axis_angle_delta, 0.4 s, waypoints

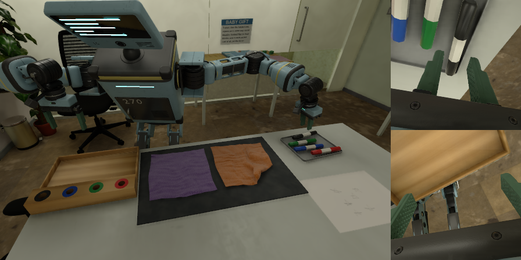R 381 -205 960, 0 -1 -100, -1 -100 1, 110. L 122 801 832, -11 22 -97, -92 -39 1, 32. Base. Camera 976 331 1351, -83 -7 -55, -8 100 -2

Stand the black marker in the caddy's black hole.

right position: 0.0 0.0 0.0
left position: 0.1 0.0 -4.6; rotation: -0.02 0.38 -0.92 0.1
base: 0.0 0.0 0.0
